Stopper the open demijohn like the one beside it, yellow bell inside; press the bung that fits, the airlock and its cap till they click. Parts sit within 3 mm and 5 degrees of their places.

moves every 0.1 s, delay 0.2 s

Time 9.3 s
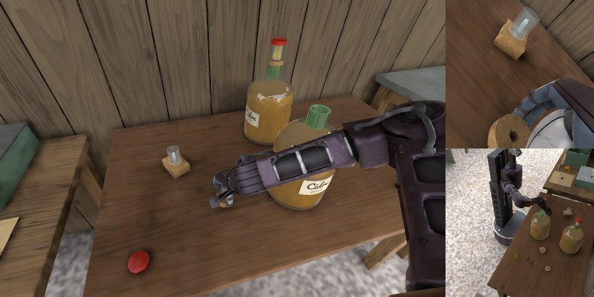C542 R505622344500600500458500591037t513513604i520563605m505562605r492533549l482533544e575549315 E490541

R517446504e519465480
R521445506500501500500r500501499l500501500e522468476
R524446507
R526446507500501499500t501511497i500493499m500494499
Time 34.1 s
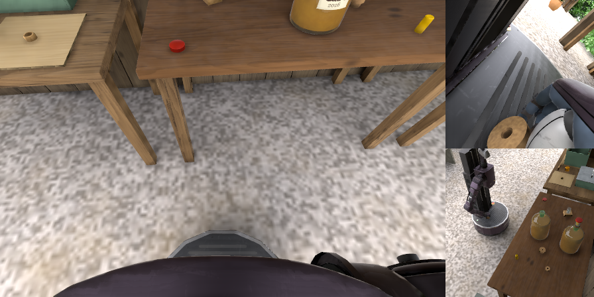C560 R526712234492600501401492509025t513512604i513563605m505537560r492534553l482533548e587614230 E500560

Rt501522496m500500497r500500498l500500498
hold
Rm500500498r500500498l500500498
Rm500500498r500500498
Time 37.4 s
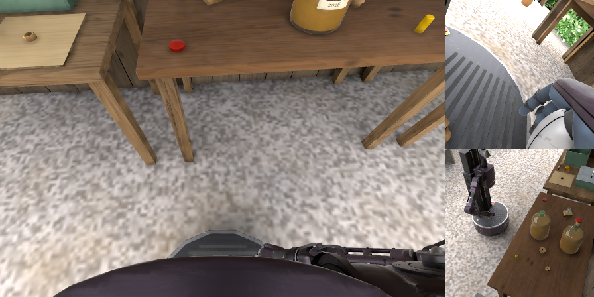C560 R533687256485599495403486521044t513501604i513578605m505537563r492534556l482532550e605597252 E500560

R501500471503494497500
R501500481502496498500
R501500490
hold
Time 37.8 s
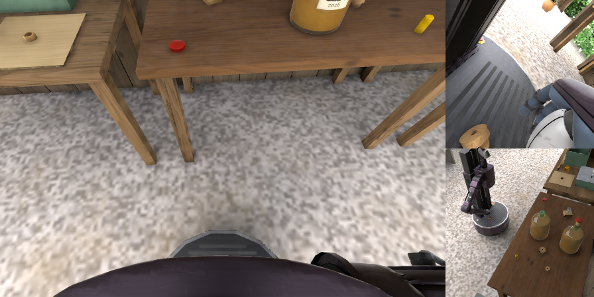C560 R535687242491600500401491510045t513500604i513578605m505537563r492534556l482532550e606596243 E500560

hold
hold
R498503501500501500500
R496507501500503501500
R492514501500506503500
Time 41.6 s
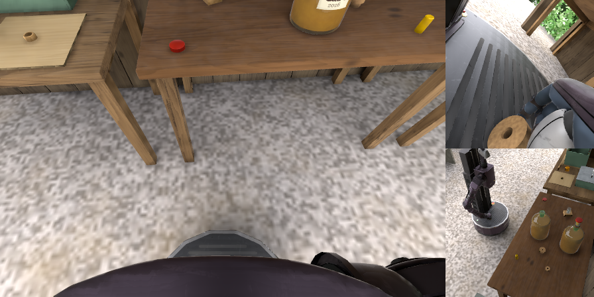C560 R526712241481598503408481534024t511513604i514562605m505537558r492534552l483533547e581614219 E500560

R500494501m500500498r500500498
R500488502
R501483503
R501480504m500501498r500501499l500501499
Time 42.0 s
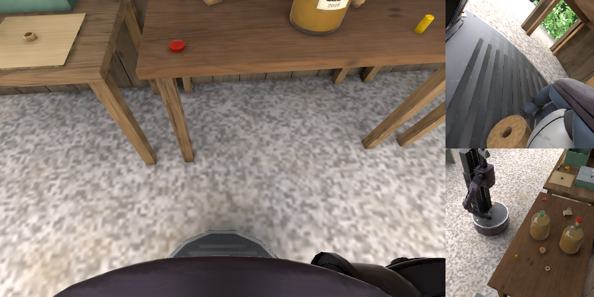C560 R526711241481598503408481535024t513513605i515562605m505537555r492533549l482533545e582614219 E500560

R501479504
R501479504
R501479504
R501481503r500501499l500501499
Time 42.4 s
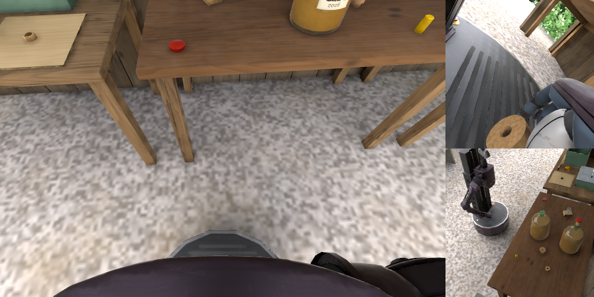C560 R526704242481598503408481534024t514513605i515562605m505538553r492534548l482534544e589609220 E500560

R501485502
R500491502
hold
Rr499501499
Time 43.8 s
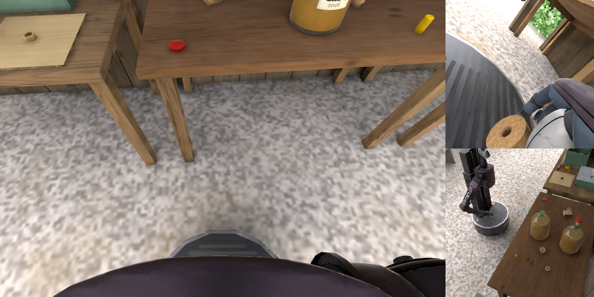C560 R528692253477597501411479541024t514513605i515562605m505538553r491536547l482535542e598603229 E500560

R504485547494509507500
R505485547494509507500
R505485546495509506500
R505484547495509506500
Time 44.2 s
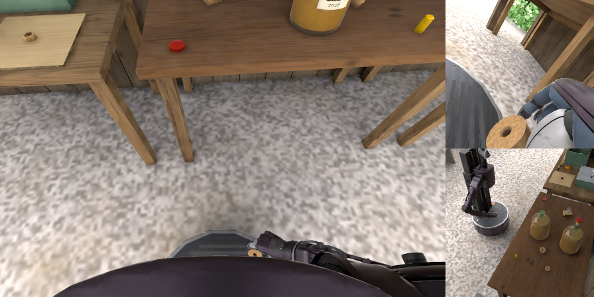C560 R530686271468595497419475554024t514513605i515562605m505538552r491536547l482535542e602601241 E500560

R503483546494510507500
R501482545494510507500
R499480544494510507500
R498478543494510507500
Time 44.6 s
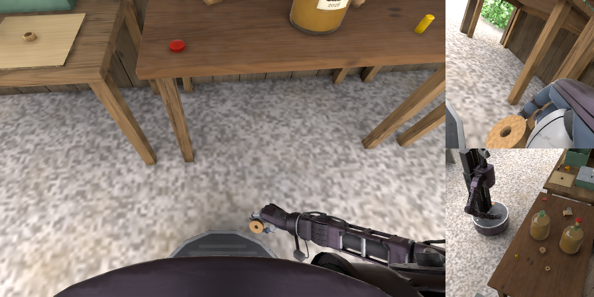C560 R531679290458591494430472566024t514513605i515562605m505538552r491536547l482535542e604599252 E500560

R496475542494510507500
R494473540494510507500
R491472537493511507500
R488470536493511508500
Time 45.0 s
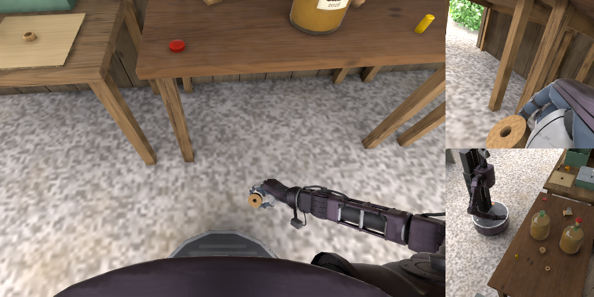C560 R531671306450586493441472576024t514513605i515562605m505538553r491536547l482535542e604595262 E500560

R486468533493511508500
R484466530493512508500
R483465527493512508500
R480464525494511508500
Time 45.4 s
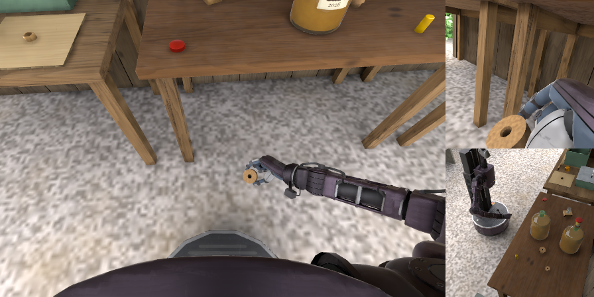C560 R527659321439579493457475587024t514513605i515562605m505538552r491536547l482535542e603591270 E500560

R478463523494511508500
R477462520494511508500e495494515
R477462517494510507500e495493516
R476461516494510507500e493497515
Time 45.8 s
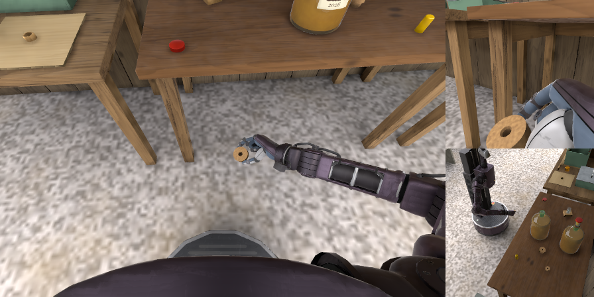C560 R518642334429570497477480595024t514513605i515562605m505538553r491536547l482535542e602589275 E500560

R476462515493510507500e490501514
R476463515494510507500e488501515
R476464515494509507500e486501516
R478467513495509506500e486501516
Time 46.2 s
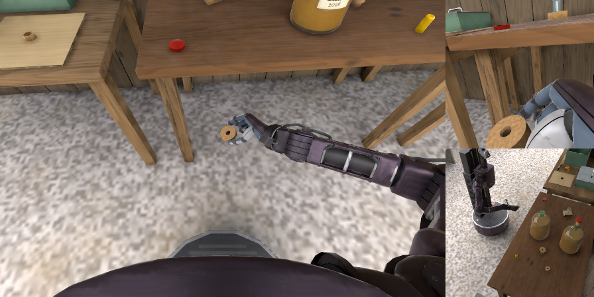C560 R509628340423563501491487599024t514513605i515562605m505538552r491536547l482535542e599587282 E500560

R481472511496507505500e487501514
R486478508497506504500
R490485506498504503500
R494491503499502502500
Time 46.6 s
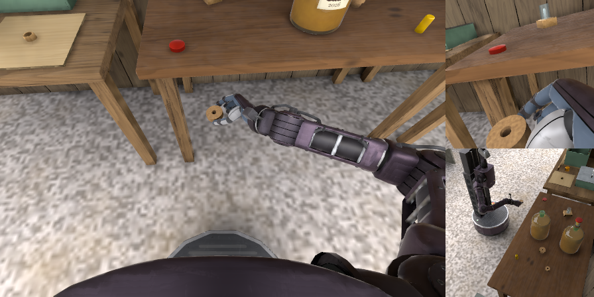C560 R499612347417556507506495600024t514513605i515562605m505538552r491536547l482535542e594588289 E500560

R496496502499501501500
R498498500
hold
hold
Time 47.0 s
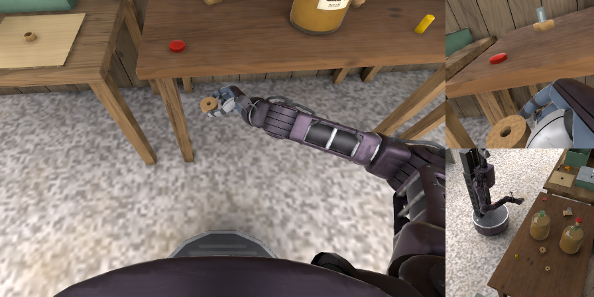C560 R496608349416553509510498600024t514513605i515562605m505538552r491536547l482535542e591588291 E500560

hold
Rt505532490
hold
R499500499
hold
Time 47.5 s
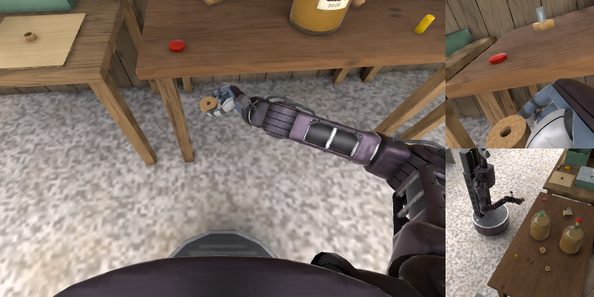C560 R496608349416553509510499599024t514513605i515562605m505538552r491536547l482535542e591588291 E500560

hold
Rt500532490
hold
hold
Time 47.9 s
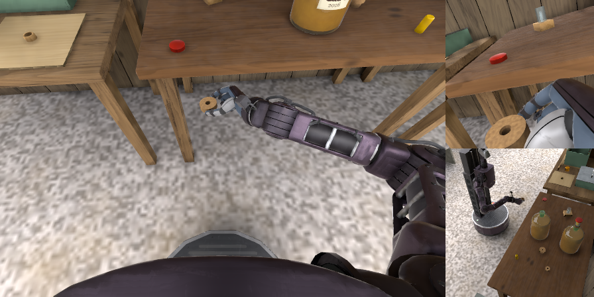C560 R496608349416553509510499599024t517513605i514562605m505538552r491536547l482535542e591588291 E500560

R499497500
R499492500e500492500
R499484499e500484500
R500477499e501478500
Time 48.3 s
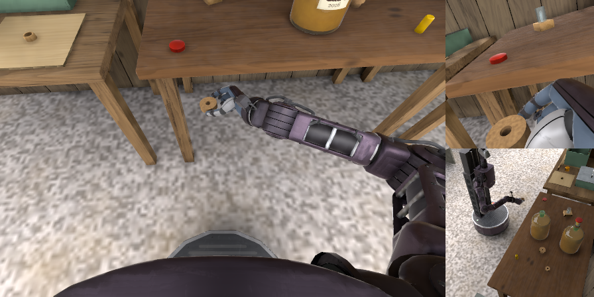C560 R496608349416553509510499599024t515513605i514562605m505538552r491536547l482535542e591588291 E500560

R500473499e501475501
R500473500e501475501
R499477500e500477501
R499479500e500479500
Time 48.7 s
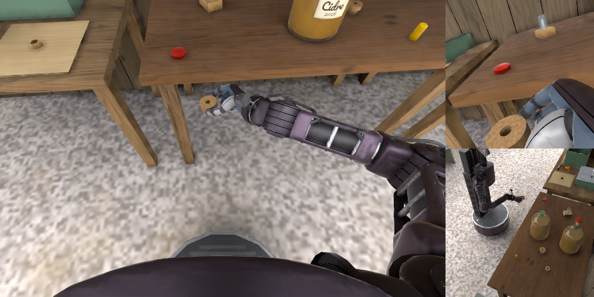C560 R496606348416553509510498599024t515513605i514562605m505538552r491536547l482535542e591587291 E500560

R499479499e500479500
R499480499e500480499
R499480500e500479499
R499483500e499480498
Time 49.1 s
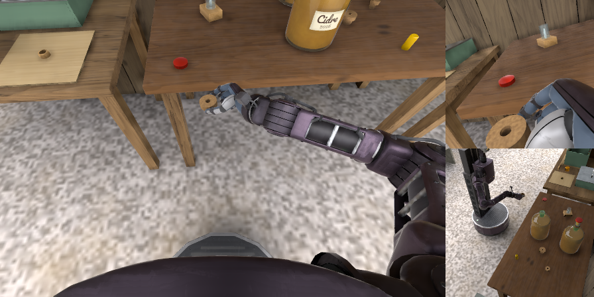C560 R496606348416553509510499599024t515513605i514562605m505538552r491536547l482535542e591587291 E500560

R499489499e500486498
hold
hold
hold
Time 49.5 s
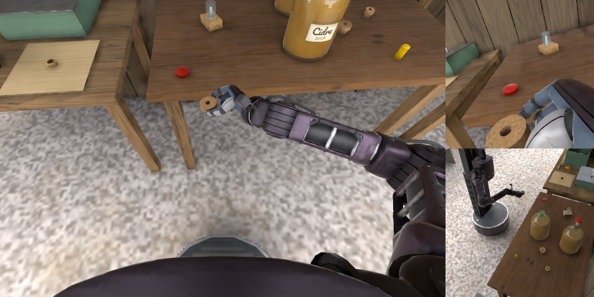C560 R496608349416553509510498599024t515513605i514562605m505538552r491536547l482535542e591588291 E500560

hold
hold
hold
B505500500
B515500499
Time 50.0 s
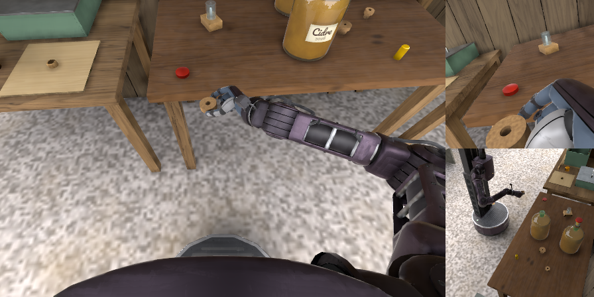C560 R496608348416553509510499599024t515513605i514562605m505538552r491536547l482535542e591588291 E500560

Rt500532490 B527499499
B537499499
B546499499
B553499498
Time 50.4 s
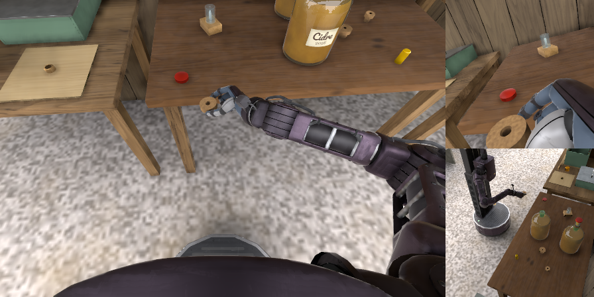C560 R496608349416553509510498599024t514513605i514562605m505538552r491536547l482535542e591588290 E500560

B559499498
Rt505532490 B564499498
B567499498
B569498497
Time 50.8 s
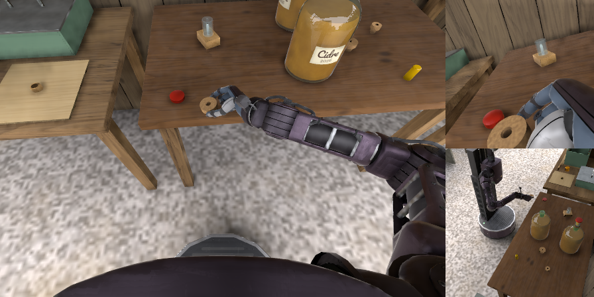C560 R496608348416553509510498599024t512513604i515562605m505538552r491536547l482535542e591588288 E500560

B567498497
B564499498
B560499498
B554499498
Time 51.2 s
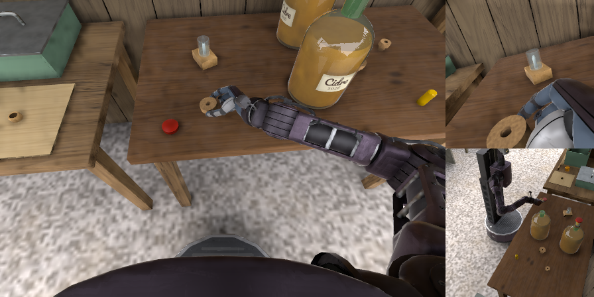C560 R496608348416553509510499599024t513513604i515562605m505538552r491536547l482535542e591588291 E500560

B547499499
B539499499
B529499499
B518500499
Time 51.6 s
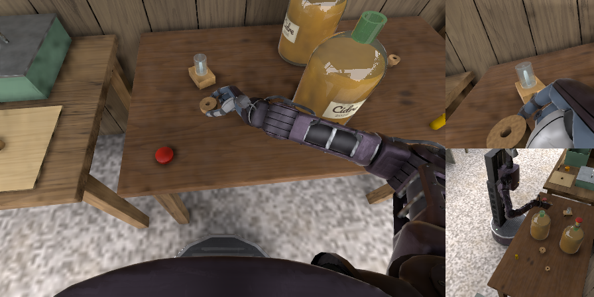C560 R496608348416553509510499600024t513513604i515562605m505538552r491536547l482535542e591588288 E500560

hold
hold
hold
hold
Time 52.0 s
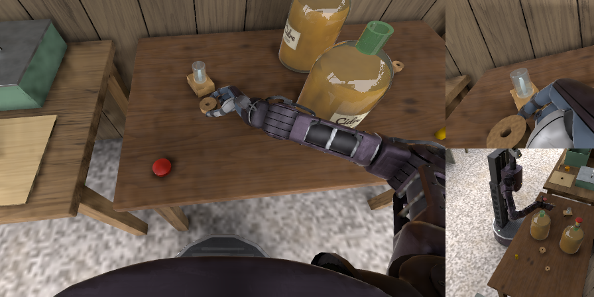C560 R496608348416553509510499600024t513513604i515562605m505538552r491536547l482535542e591588290 E500560

hold
hold
hold
R499504499
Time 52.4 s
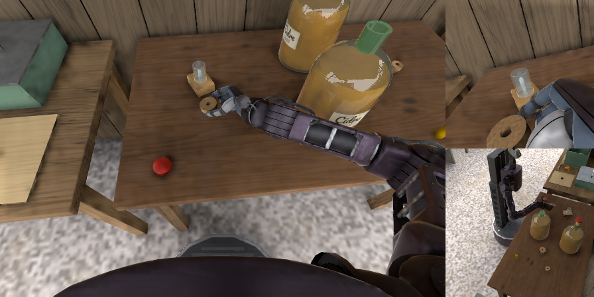C560 R496608348416553509510499599024t513513604i515562605m505538552r491536547l482535542e591588291 E500560

R499510499
R499519500t505532490
R500525500
R500526499
R499522499
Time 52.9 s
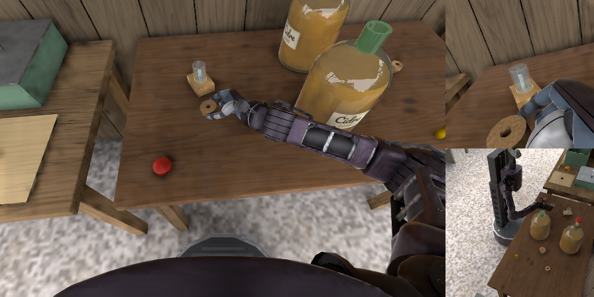C560 R496611348416553509510498600024t513513604i515562605m505538552r491536547l482535542e590591290 E500560

R499515500
R499510500
R500508500
R499506499t501525494i502475492
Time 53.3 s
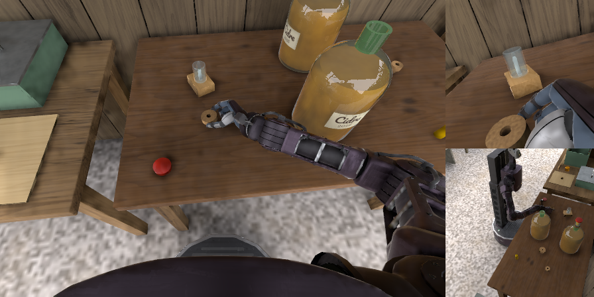C560 R496621348416553509510498600024t516513605i514562605m505538552r491536547l482535542e589596287 E500560

R499504499t500509499i500491498
Rt500499500i500501500
Rt500497500i500503500
Rt500495499i500505500
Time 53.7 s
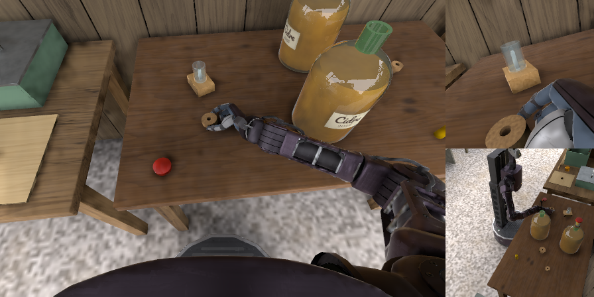C560 R496624348416553509510498599025t515512605i515562605m505538552r491536547l482535542e588597286 E500560

Rt499487499i500514500m500499504r500499503l500499503
Rt498490500i499512500m500498506
Rt498495500i499507500m500499507r500499506l501498505
R499499500i499501500m500500505r500499503l500499502
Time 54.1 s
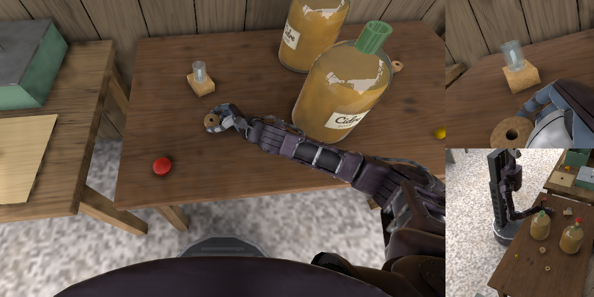C560 R496624348416553509510499599035t515506604i514570606m505538553r491536547l482535543e588597286 E500560

R499494500t499502500i499500500m500500504l500500501
R499488499r500500502l500500501
R500479499500500499500e506486508
R500474499500500496500
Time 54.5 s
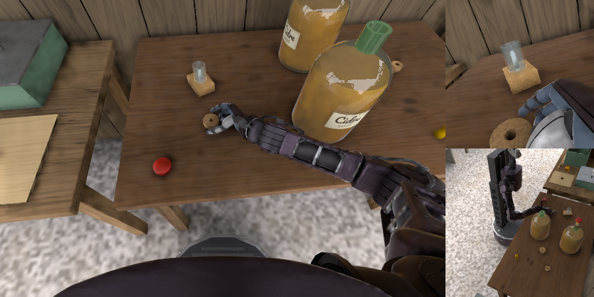C560 R496623348416553509510499599043t513501604i513577606m505536561r491534552l481533547e588597286 E500560

R499480500499499490500r500500502l501500501
R497490500499498484500l501500501
R497494500499498481500l500500501
R497495499499499480500l500500501
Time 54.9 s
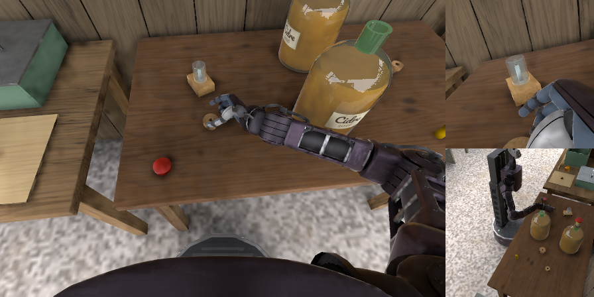C560 R496615348419558509510498600042t513502604i513577606m505536562r491534554l482533548e590590291 E500560

R498496499499499480500l500500501
R497496499499498479500e485478522
R497496500498498479500e483477522
R497496500498498480500e482480520
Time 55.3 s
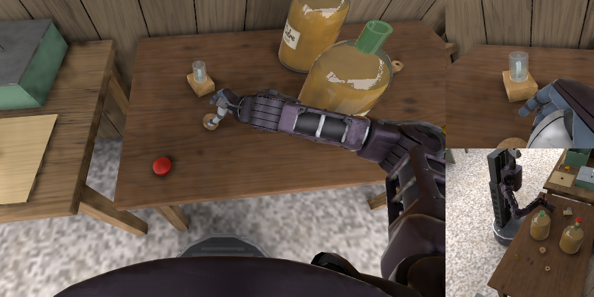C560 R496614348438578506507498600042t513502604i513577606m505536562r491534555l482533549e586582299 E500560

R496497499499499480500e479479520
R496496499499499480500e478471521
R496496499499498480500e475463521
R497497500499498480500e473461519
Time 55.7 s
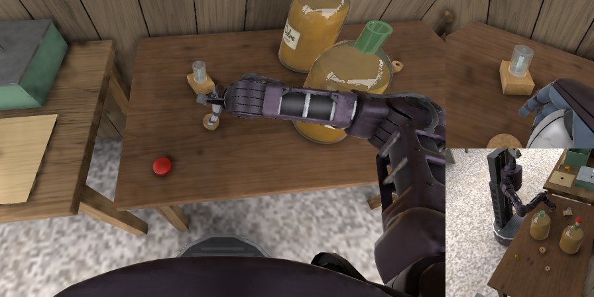C560 R496613348463593503504498600042t513502604i513577606m505536562r491534555l482533550e578573308 E500560

R498497500499499482500e473465515
R498498499499499486500e478473510
R498498499499499490500
R498499499499500494500e487487504
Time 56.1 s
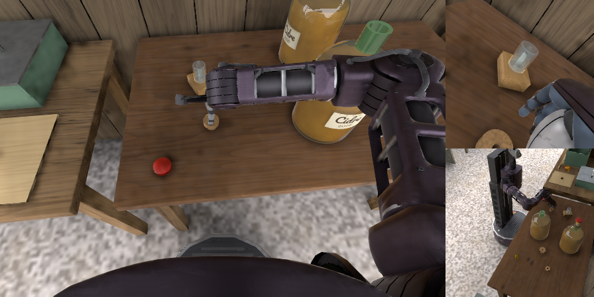C560 R496612348490599501502499600042t513502604i513577606m505536562r491534555l482533550e568559316 E500560

R499499500500500497500
hold
hold
R499500499 E498498
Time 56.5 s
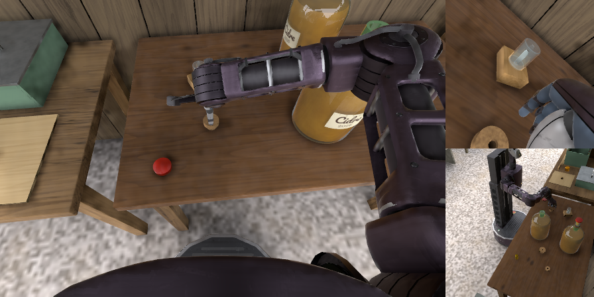C560 R496612348500600500501500600042t513502604i513577606m505536562r491534555l482533550e563552318 E500560

E488482
E472454
E457426
E451415
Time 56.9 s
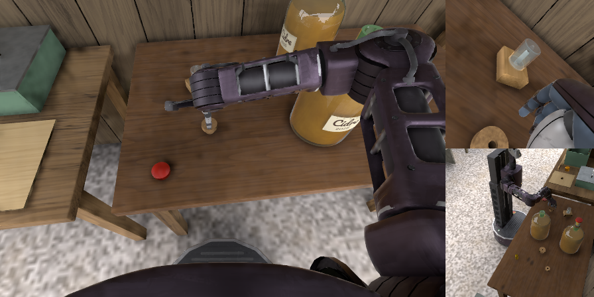C558 R493612347500600500498500600042t513502604i513577606m505536562r491534555l482533550e561553318 E499558

E458427
hold
hold
hold
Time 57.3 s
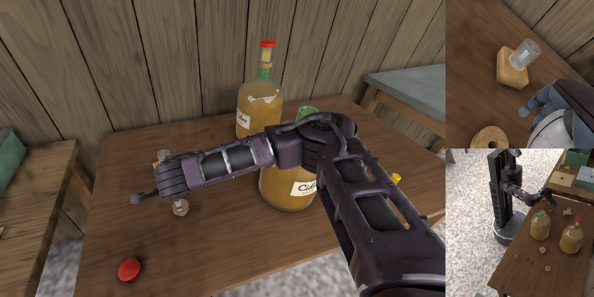C540 R473617340500600500480500598042t513502604i513577606m505536562r491534555l482533550e544558324 E488539

hold
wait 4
Rt500498500i501503500m500501507
Rt500494500i504508500m499506524
Rt500490499i506511499m499527538
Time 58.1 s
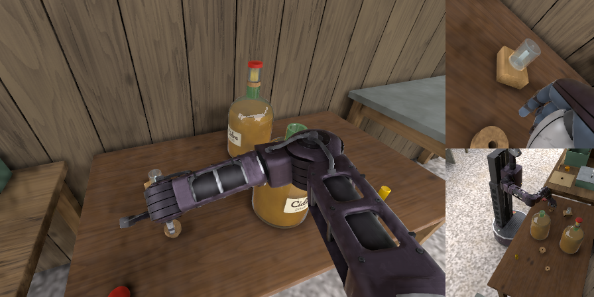C537 R470618338500600500477500597042t513502604i513577606m505536562r491534555l482533550e542558325 E487537

Rt500490499i506509499m500547534
Rm501543519
Rm501529504
hold
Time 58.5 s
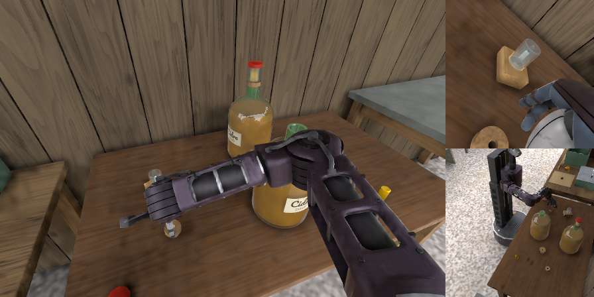C537 R470618338500600500477500597076t513491603i519589604m504570605r491534555l482533550e542558325 E487537

hold
R499503499t500509501i500490500m500491499e497497500
R499507498t500512502i500488501m500489500e496496500
R499509498t500508501i500490500m500489500e496498500
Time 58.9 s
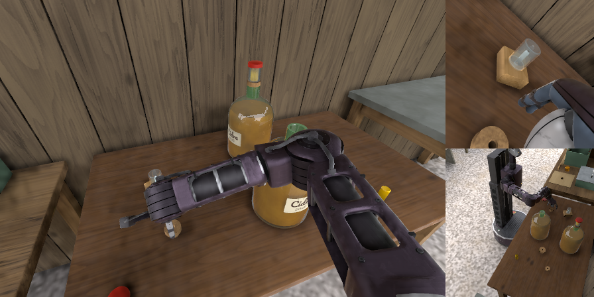C537 R470618338500600500477500597081t513490603i520588605m505589605r491534555l482533550e542558325 E487537

R499508498t500505500e497499500
R499505499t500503500
Rt500499500
Rt500509500i500495500m500495499r500500499l501500499
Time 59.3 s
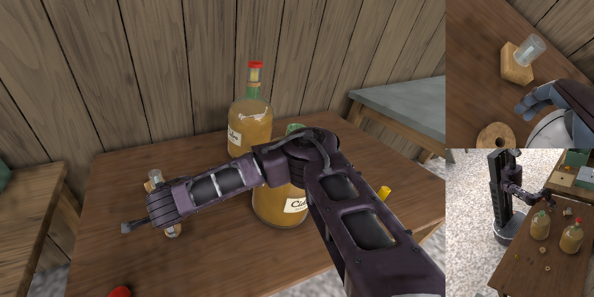C537 R470621338500600500477500597062t513501605i520575606m505576605r491534555l482533550e541557325 E487537

Rt500502500i500501500m500500499r500499500l501500500
Rt500510500i500496500m500495500r500500499
Rt500497500i500503500m500503501r500500501l500500501
Ri500502500
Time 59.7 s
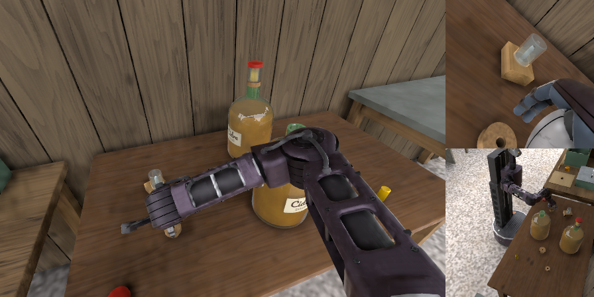C537 R470621338500600500477500597056t513506605i520574606m505574605r491534555l482533549e540558325 E487537

Rm500503500
hold
hold
R499503499e498499500
R499507500e496497501
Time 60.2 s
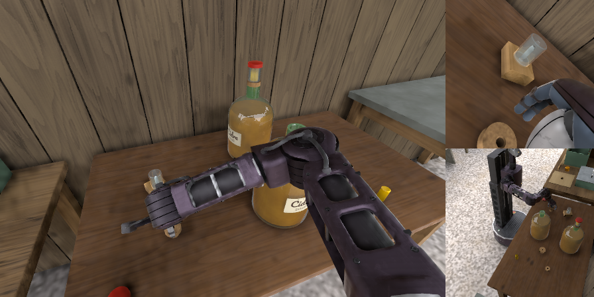C537 R470621338500600500477500597060t513503605i520576606m505576605r491534556l482533550e540558325 E487537

R499512500e494497500
R500514500e494497500
R500513499e494497500
R499509499
